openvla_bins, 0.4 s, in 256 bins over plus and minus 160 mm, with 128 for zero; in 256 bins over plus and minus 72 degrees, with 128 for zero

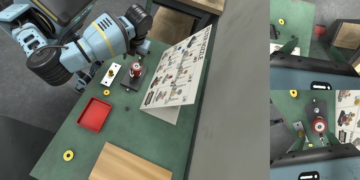R -9 -141 628, -10 43 90, 92 39 -8, 70. L 98 -468 742, -10 43 90, 42 -80 43, 110. Base. Camera 650, 10 -43 -90

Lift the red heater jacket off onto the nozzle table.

138 145 164 128 128 128 162 128 128 128 128 128 128 255 128 128 128
